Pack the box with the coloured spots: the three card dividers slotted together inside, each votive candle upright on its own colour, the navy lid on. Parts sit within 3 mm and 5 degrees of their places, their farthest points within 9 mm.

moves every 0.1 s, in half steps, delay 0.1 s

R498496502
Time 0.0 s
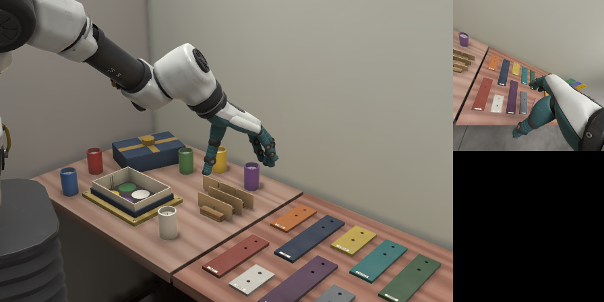C524 R503606483500600500589500546096t515488623i521606624m504606625r487607622l472604602e428522422

hold
Ri501500500r500489501l500498501
Ri502500500m501500500r500458494l502476507
Ri502500500m502500500r502437467l506446496
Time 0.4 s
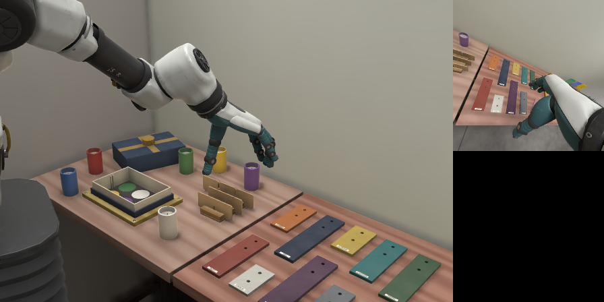C524 R504606483500600500589500546096t515488623i522605624m504606625r487598622l472602604e428522422

Rm502500500r503451448l507440468
Rl505463455
Rl501490466
Rl500500486
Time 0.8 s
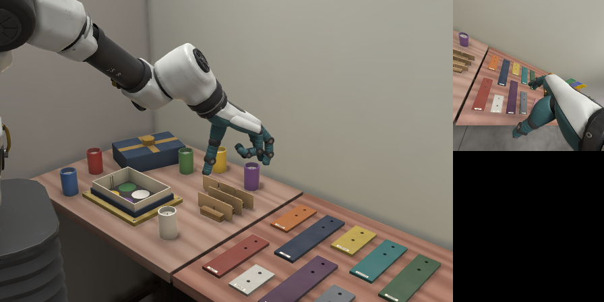C524 R504606483500600500589500546096t515488623i523606624m506606625r490540572l479537570e428522422

Rt500501500i500499500m500499500r500501495l500501494
R496498504t500512501i500485501m500488500
R495498506r500500497
R495500508t500514501i501487500m500488500
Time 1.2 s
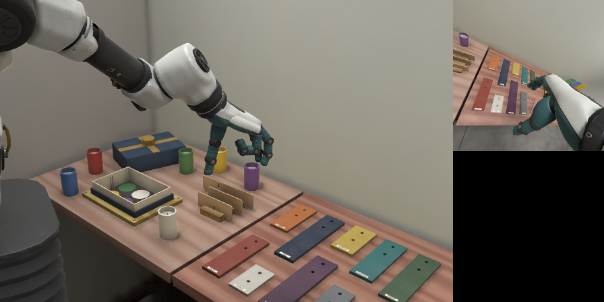C524 R503606483500600500589500546087t515495624i523596626m506599625r490541567l479539560e428522422

Rt500512500i501489500m500488500
Rt500513500i500488500m500488500
R498496500t500512500i500488500m500488500
Rt500511500i500488500m500488500
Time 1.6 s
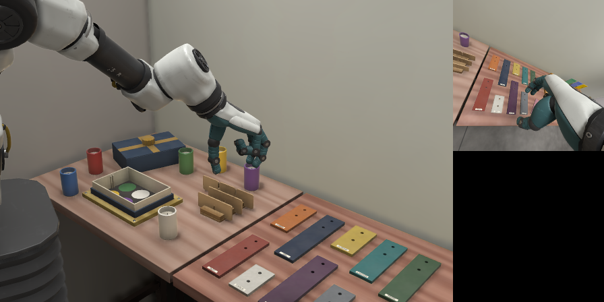C524 R503607484500600500589500546056t515511624i524580625m506584625r490540566l479539560e428521423

Rt500510500i500488500m500488500
Rt500509500i500488500m500488500
Rt500510500i500494500m500488500 B498500505
Rt500510500i500494500m500494500 B495501514
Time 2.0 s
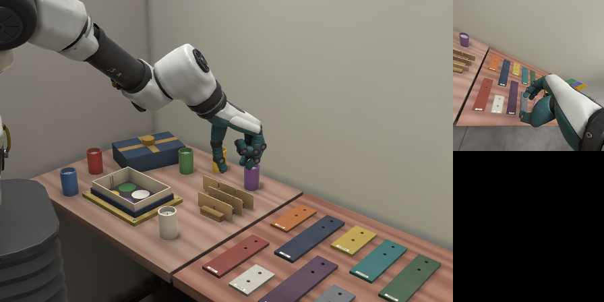C524 R503607484500600500589500546029t515523625i524565626m506568626r490540566l479539560e428521423

Rt500504500i500497500m500495500 B491502524
Rt500504500 B486502534
Rt500505499i499497499m500496499r500500499l500500499 B482502544
Rt500503500i500499500m500499500r499500500 B480503553
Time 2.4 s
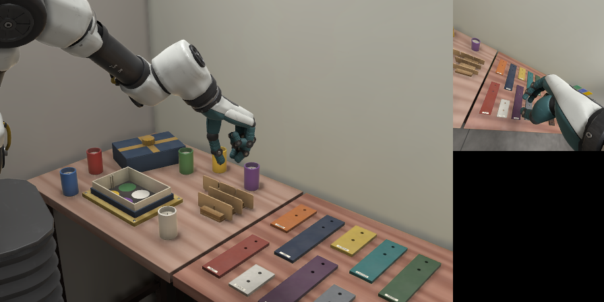C524 R499607494500600500585500553016t515530625i524561626m506562626r490540566l479539560e429521426

Rt500501500r499500500 B477503561
Ri500501500r500500501l501500500 B474503566
B472503571
B470504577
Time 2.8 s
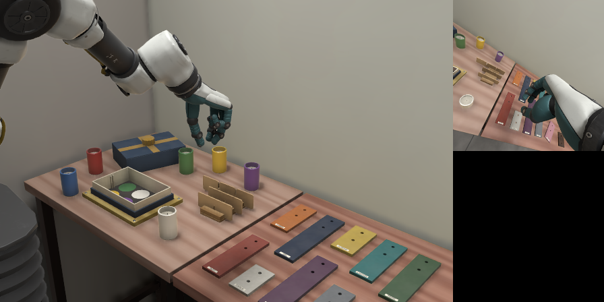C524 R488607513500600500575500566013t515533624i524561625m506561626r490540566l478539559e430521435

B470504578
B469503579
B470503578
Rr500500499 B470503577
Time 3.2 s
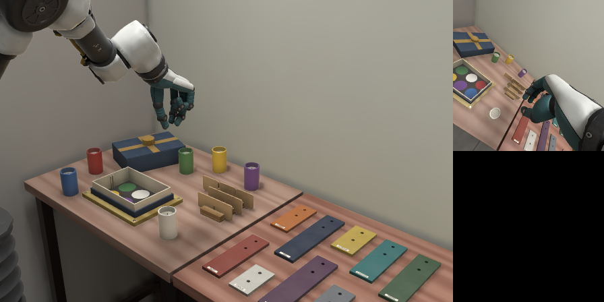C524 R467607537500600500557500582014t515533624i523561625m506561626r490540567l479539559e429521447

B471503574
B473503570
B476503563
B478503555
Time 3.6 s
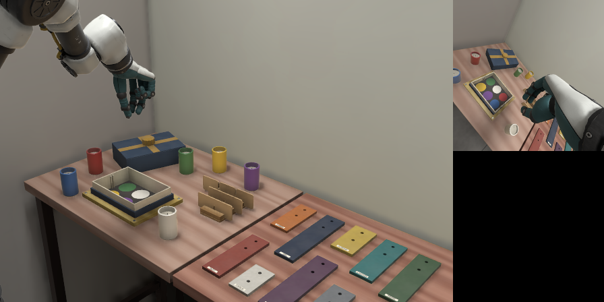C524 R440607555500600500535500594014t515533624i523561625m506561626r490540566l479539559e425521458

B481503548
B485503539
B490502528
B493501518
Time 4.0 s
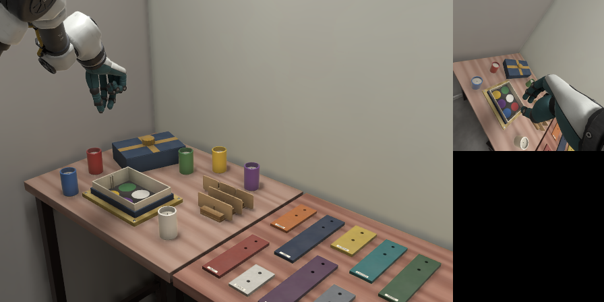C524 R424607561500600500524500597014t515533624i523561625m506561626r490540566l479539559e421521465

B497500508
hold
hold
hold
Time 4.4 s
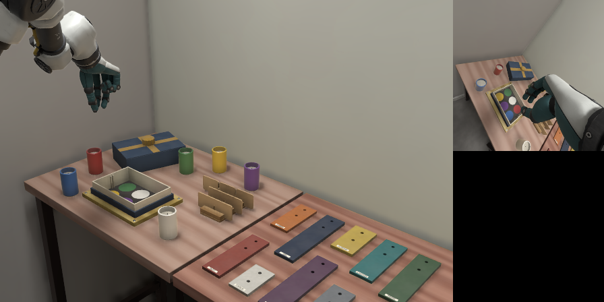C524 R420607563500600500520500598014t515533624i523561625m506561626r490540566l479539559e420522467

hold
hold
hold
hold
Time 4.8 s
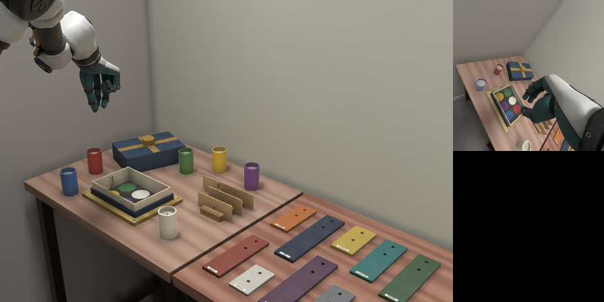C524 R420607563500600500520500598014t515533624i523561625m506561626r490540566l479539559e420521467

hold
R498496500
R502492500502500500500
R508486503504500498500
R514482505506502499500
R519476508508502499500
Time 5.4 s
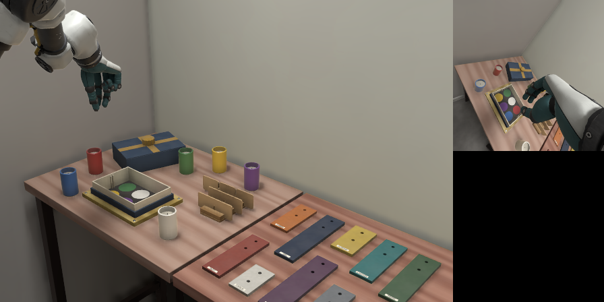C524 R421606564500600501520499598014t515533624i523561625m506561626r490540566l479539559e421522466

R525472508510502499500
R533468509510504497500
R541466510512506497500
R547460510514506497500
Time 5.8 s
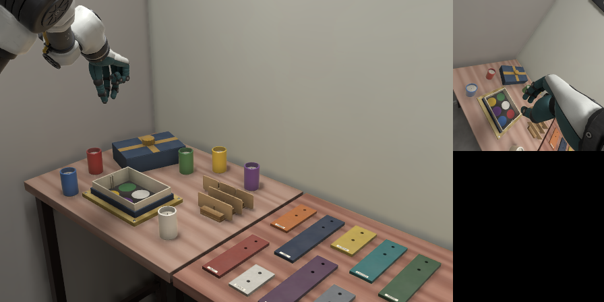C524 R427601566501600508522492597014t515533624i523561625m506561626r490540566l479539559e426526462

R554458507516506497500
R564456506518508496500
R570458502518510496500
R576460501518512496500
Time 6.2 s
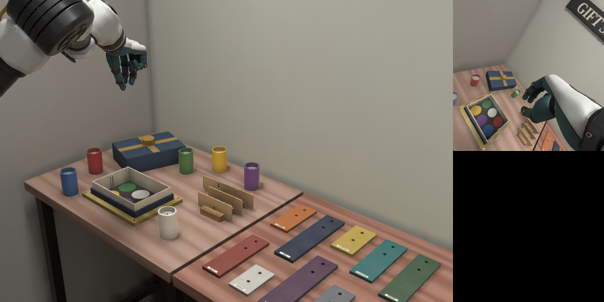C524 R439593569503598519526481595014t515533624i523561625m506561626r490540566l479539559e435534456

R581460497518514498500
R587466492518516498500
R591474488516518497500
R598482483516520499500
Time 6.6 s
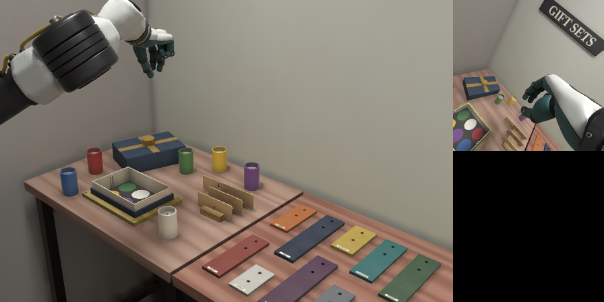C524 R457586569507595531535469588014t515533624i523561625m506561626r490540566l479539559e444547450

R598490479516522501500
R597502477514522501500
R597514475512524503500
R595524474510524505500
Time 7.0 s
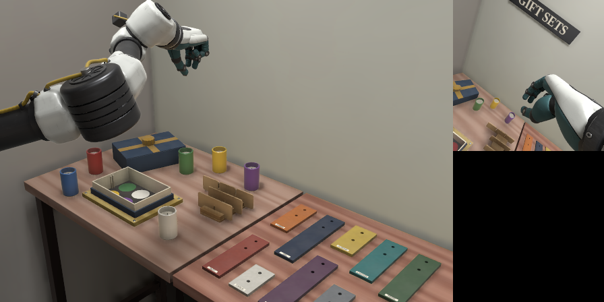C524 R478584565512591540548460578014t515533624i523561625m506561626r490540566l479539559e452566447

R591534472508524505500
R585542472504524504500
R577548475502524504500
R568552476498522504500e499596534
